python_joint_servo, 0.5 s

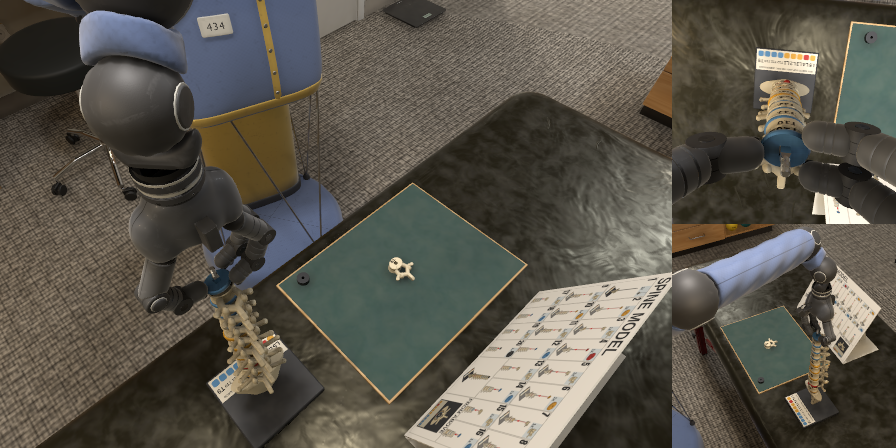R joints 139 28 -131 98 -71 39 41, 774 -212 1070, -1 -1 -100, -34 94 0, 24, tips 0 -25 159, 15 21 160, -15 22 160. Torso joints 521. Base. Camera 1097 -186 1551, -56 23 -79, 41 91 -3
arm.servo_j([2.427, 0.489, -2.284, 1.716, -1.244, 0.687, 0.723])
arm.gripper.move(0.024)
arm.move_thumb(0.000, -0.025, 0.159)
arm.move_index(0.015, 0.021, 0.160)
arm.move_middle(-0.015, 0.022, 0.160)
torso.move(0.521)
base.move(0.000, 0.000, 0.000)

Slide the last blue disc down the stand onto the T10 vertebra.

arm.servo_j([2.426, 0.490, -2.293, 1.726, -1.226, 0.681, 0.735])
arm.gripper.move(0.022)
